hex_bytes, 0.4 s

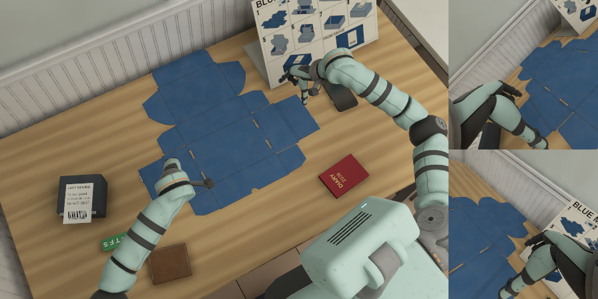R 176 1174 705, -15 97 -19, -63 6 78, 61, tips 13 -11 103, 13 89 104, 5 37 62. L -137 1168 438, 10 99 1, 40 -3 -91, 61, tips 13 11 103, 13 -89 104, 5 -37 62. Base. Camera 1323, -2 91 41, 100 2 0

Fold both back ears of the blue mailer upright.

7E282A83D8008008003E68008008008008008008008008007DA7868347ED82781C3ED800800800800800800800800800800800800
